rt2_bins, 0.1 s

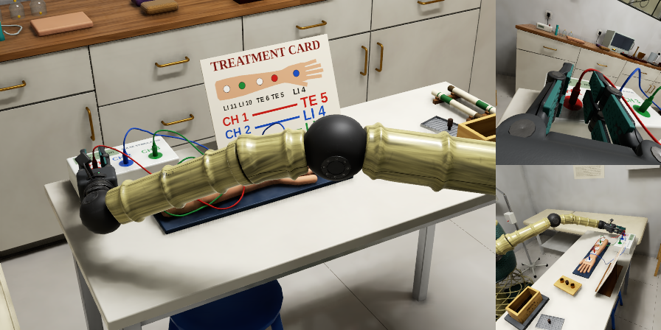R 1114 -448 102, 35 -93 -5, -94 -35 1, 27. Camera 611 880 885, 10 -86 -51, -99 -10 -3

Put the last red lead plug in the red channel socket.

0 124 138 129 149 136 129 194
